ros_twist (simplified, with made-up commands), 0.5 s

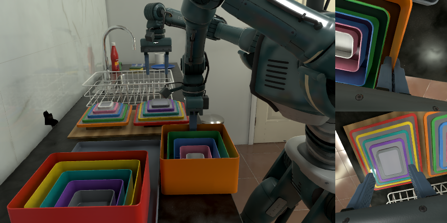R 410 -348 215, 1 0 -100, 100 0 1, 58. L 303 -94 73, 0 0 -100, -3 -100 0, 2. Base. Camera 390 679 415, -1 -94 -33, -100 3 -3

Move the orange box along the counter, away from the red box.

right_twist: {linear: {x: 0.000, y: 0.000, z: 0.000}, angular: {x: 0.00, y: 0.00, z: 0.00}}
right_gripper: {position: 0.058}
left_twist: {linear: {x: -0.001, y: -0.005, z: 0.013}, angular: {x: 0.00, y: 0.01, z: 0.02}}
left_gripper: {position: 0.012}
cmd_vel: {linear: {x: 0.000, y: 0.000}, angular: {z: 0.000}}
